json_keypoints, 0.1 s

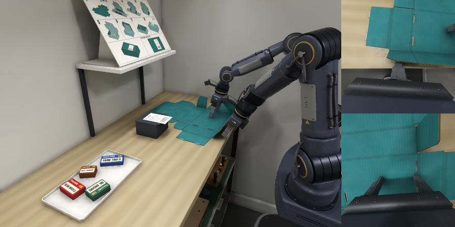R 557 -137 16, 22 1 -98, 7 -100 0, 86. L 412 62 24, 45 2 -89, 6 -100 0, 0. Base. Camera 108 912 528, 52 -74 -42, -82 -57 -1
{"right": {"points": [530.6, -139.0, 133.6, 553.3, -84.4, 16.5, 560.5, -190.0, 16.5]}, "left": {"points": [358.1, 59.0, 131.5, 412.9, 52.0, 24.5, 411.7, 71.9, 24.4]}, "base": [0.0, 0.0, 0.000]}

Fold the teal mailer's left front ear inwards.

{"right": {"points": [531.4, -139.7, 120.4, 553.1, -85.1, 3.1, 560.3, -190.8, 3.1]}, "left": {"points": [388.6, 69.0, 137.1, 440.3, 62.2, 28.5, 439.1, 82.1, 28.5]}, "base": [0.1, 0.0, 0.000]}
